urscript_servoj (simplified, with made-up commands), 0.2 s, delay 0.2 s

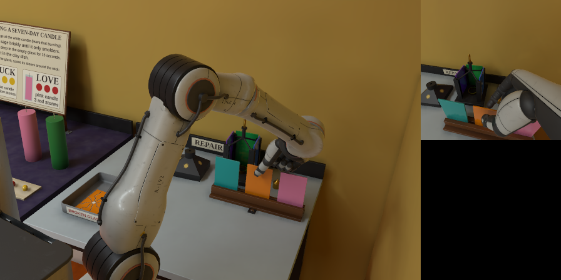R joints 21 17 107 48 53 -69, 661 -27 999, 0 52 -85, 100 4 2, 6, tips 21 47 176, 22 86 178, 9 61 105, -14 57 94, -31 55 85. Torso joints 488. Base. Camera -410 -451 1667, 77 44 -45, 51 -86 4
servoj([0.3734, 0.2937, 1.8677, 0.8382, 0.9176, -1.1997])
rq_move(244)
set_thumb([0.021, 0.047, 0.176])
set_index([0.022, 0.086, 0.178])
set_middle([0.009, 0.061, 0.105])
set_ring([-0.014, 0.057, 0.094])
set_little([-0.031, 0.055, 0.085])
set_torso([0.488])
set_base([0.000, 0.000, 0.0000])

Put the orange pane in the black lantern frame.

rq_move(255)
set_thumb([0.021, 0.053, 0.176])
set_index([0.023, 0.079, 0.178])
set_little([-0.030, 0.056, 0.084])
